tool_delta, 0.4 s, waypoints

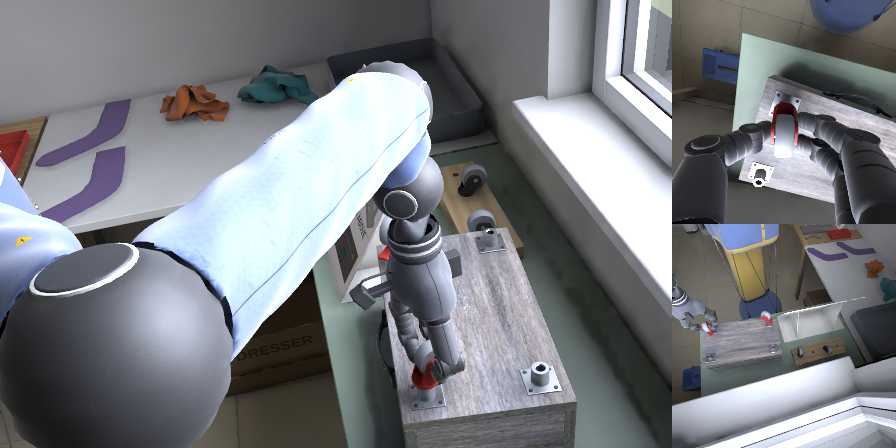R 25 696 680, 4 100 1, -31 0 95, 23, tips 0 -23 175, 15 23 177, -15 23 177. Camera 1657, -8 57 82, 99 14 0

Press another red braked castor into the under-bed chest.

R499499495500500500485t500528487i500477492m500477491
